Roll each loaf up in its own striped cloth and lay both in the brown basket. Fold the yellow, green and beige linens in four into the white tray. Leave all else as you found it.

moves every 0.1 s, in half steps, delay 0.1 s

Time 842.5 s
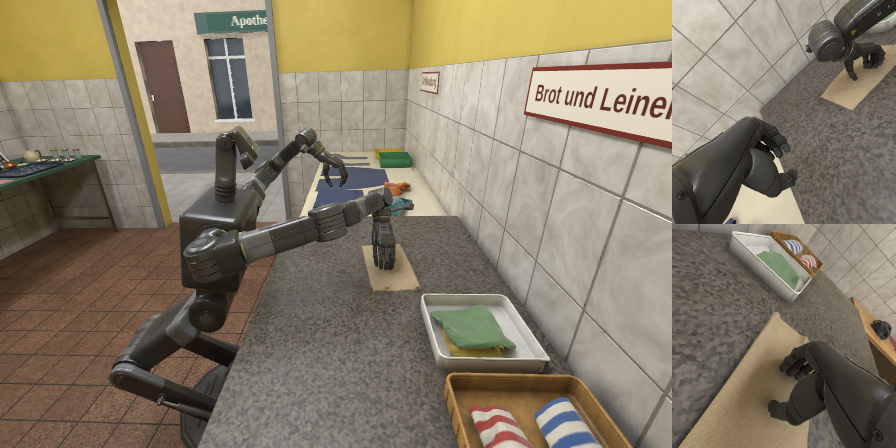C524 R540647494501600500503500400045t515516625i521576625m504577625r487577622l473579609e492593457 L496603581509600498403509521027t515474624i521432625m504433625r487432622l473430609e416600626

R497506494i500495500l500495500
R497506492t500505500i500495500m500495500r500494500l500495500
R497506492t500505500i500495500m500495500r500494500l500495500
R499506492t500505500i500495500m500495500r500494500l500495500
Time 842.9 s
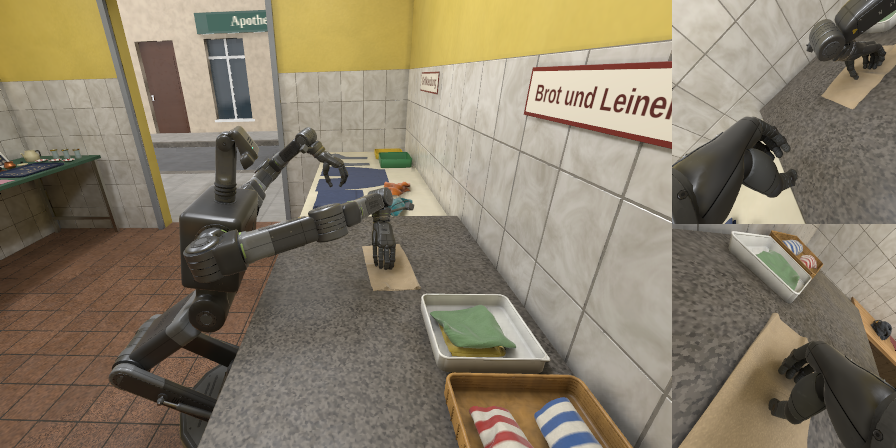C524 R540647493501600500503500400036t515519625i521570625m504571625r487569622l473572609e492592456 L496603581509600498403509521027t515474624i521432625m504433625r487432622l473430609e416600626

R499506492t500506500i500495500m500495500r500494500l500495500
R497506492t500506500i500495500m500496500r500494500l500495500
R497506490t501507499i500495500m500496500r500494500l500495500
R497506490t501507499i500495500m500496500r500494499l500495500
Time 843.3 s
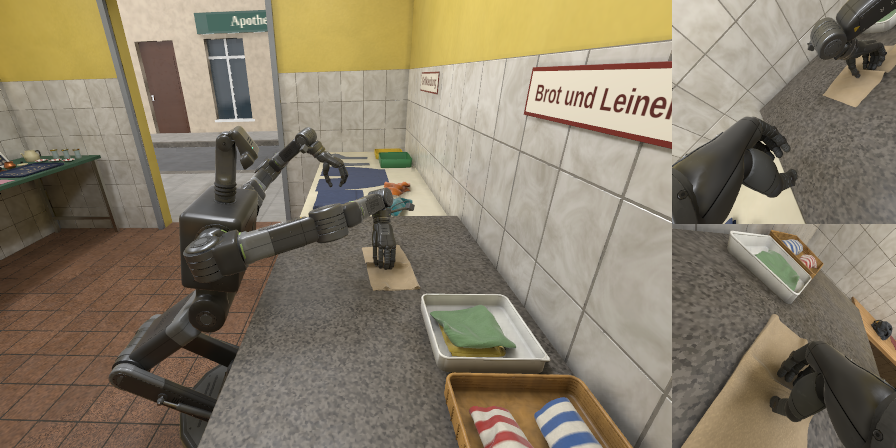C524 R540647492501600501503501400026t515523625i521565625m504565625r487562622l472566609e492592454 L496603581509600498403509521027t515474624i521432625m504433625r487432622l473430609e416600626

R499506490t500507500i500495500m500496501r500494499l500495500
R499506492t500505500i500495500m500496500r500494500l500495500
R497506492t500505500i500495500m500496500r500495500l500495500
R497506492t500506500i500495500m500495500r500495500l500495500
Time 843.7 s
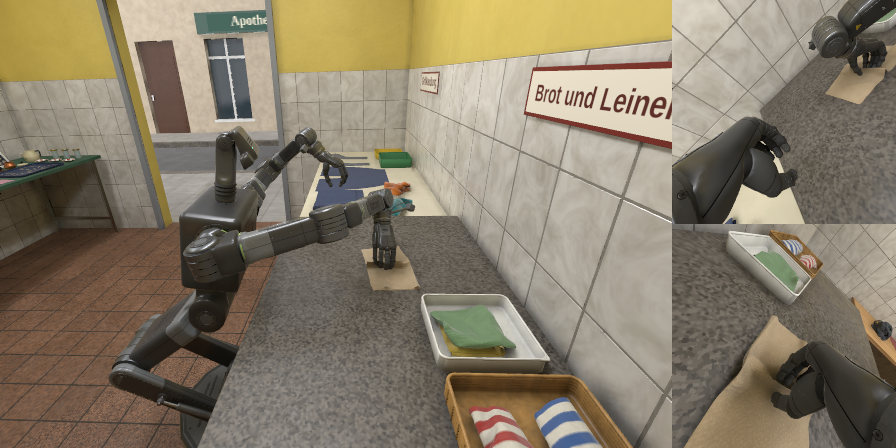C524 R540647490501600500503500400015t515529625i521558625m504559625r487554622l472560609e493592453 L496603581509600498403509521027t515474624i521432625m504433625r487432622l473430609e416600626

R499506492t500506500i500495500r500494500l500495500
R499506490t500507500i500494500m500496500r500495500l500495500
R497508490t501503499i500494499m500495500r500495500l500495500
Rt501503499i500493499m500495500l501494500
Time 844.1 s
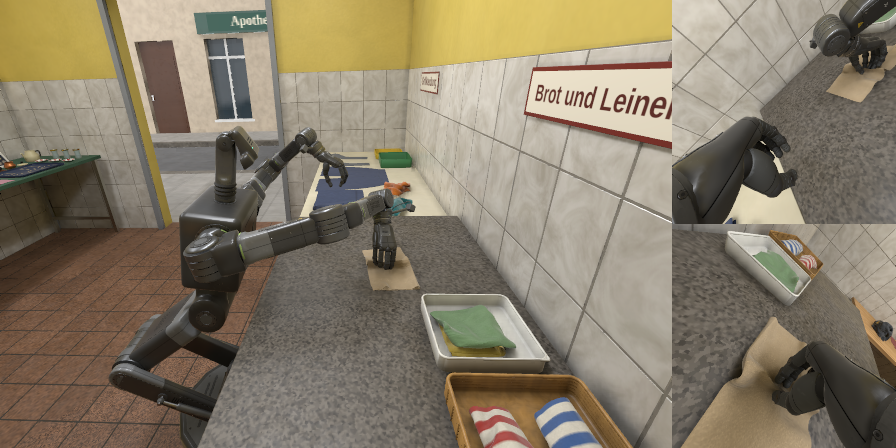C524 R540647489501600501503501400007t514531625i521553626m504554625r487548622l472553609e493591451 L496603581509600498403509521027t515474624i521432625m504433625r487432622l473430609e416600626

R498506496i500494499m500495500
Rm500495500
Rt501505499i500498499m500497500
R498508498t502518495i499492497m500497498
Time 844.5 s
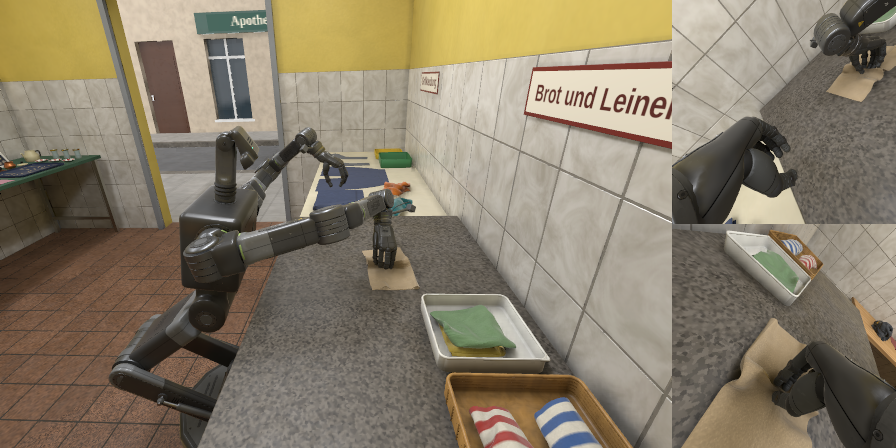C524 R540647489501600501503501400005t514530625i521549625m504549626r487546622l473549609e493591451 L496603581509600498403509521027t515474624i521432625m504433625r487432622l473430609e416600626

Rt504531489i498486494m500495496
Rt505539482i498481491m501492495
R496506498i497481490
Rt505537482i497480490m501490495
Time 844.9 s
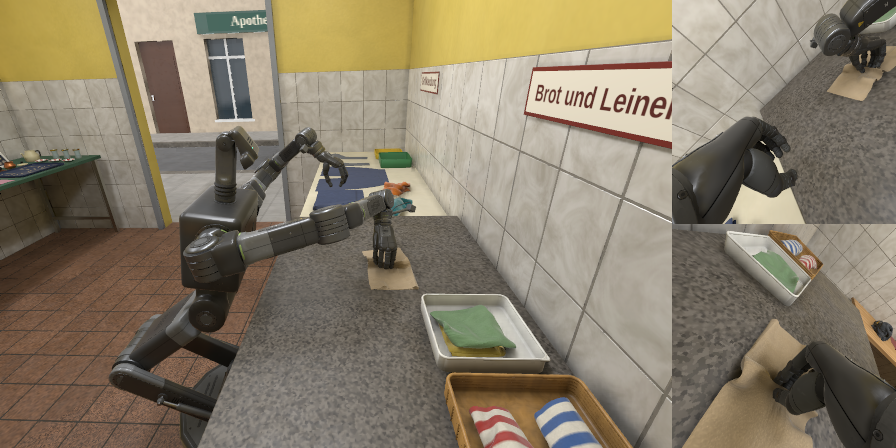C524 R540647489501600500503500400000t515534624i521549625m505550625r487547622l473549609e493591451 L496603581509600498403509521027t515474624i521432625m504433625r487432622l473430609e416600626

hold
hold
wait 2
R496486496504500500500
R497472494506500499500
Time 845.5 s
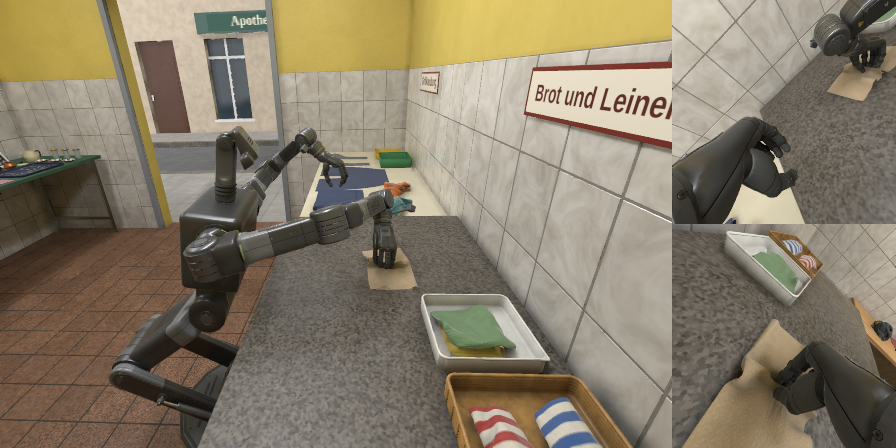C524 R540646489500600501503501400000t515535624i521550626m505550625r487547622l473549609e493591450 L496603581509600498403509521027t515474624i521432625m504433625r487432622l473430609e416600626

R495454489510500497500
R493438489513498495500
R494428485511496495500
R494430483508496497500e490452477
